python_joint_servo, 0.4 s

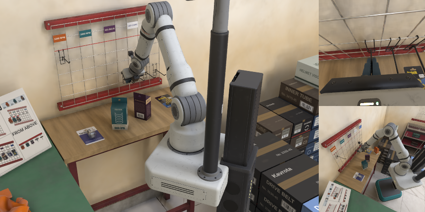R joints 43 38 108 -31 -9 -154, 553 -440 146, 54 -39 -75, -59 -81 0, 4. Torso joints 579. Camera -337 1201 1018, 35 -80 -48, -92 -39 -1
arm.servo_j([0.757, 0.666, 1.887, -0.549, -0.158, -2.690])
arm.gripper.move(0.004)
torso.move(0.579)

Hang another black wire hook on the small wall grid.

arm.servo_j([0.756, 0.639, 1.890, -0.634, -0.138, -2.603])
arm.gripper.move(0.000)
